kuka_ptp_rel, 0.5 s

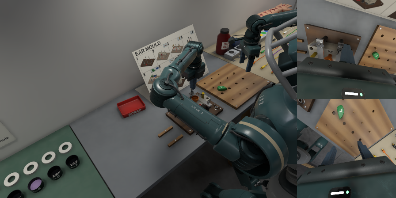R joints 143 54 -122 121 -59 88 1, 352 -228 143, 0 0 -100, 83 -56 0, 66. L joints 108 17 -97 88 108 -89 70, 458 22 89, -1 -1 -100, 0 -100 1, 0. Torso joints 304. Base. Camera -76 621 751, 63 -39 -67, -60 -79 -10

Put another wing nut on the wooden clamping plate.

R: PTP_REL {A1 -0.11, A2 -0.07, A3 -0.03, A4 -0.07, A5 -0.04, A6 -0.07, A7 -0.03}
L: PTP_REL {A1 1.40, A2 2.97, A3 0.47, A4 3.71, A5 1.01, A6 -0.69, A7 6.84}
L: GRIP(14.0)
